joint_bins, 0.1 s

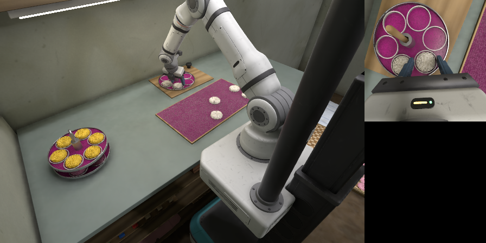R joints 0 47 95 -43 33 -81, 682 -85 843, 19 -38 -91, -90 -44 -1, 60. Torso joints 500. Base. Camera -183 499 1469, 61 -42 -67, -60 -80 -4

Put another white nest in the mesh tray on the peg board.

129 121 138 126 128 136 168 128 128 128 128
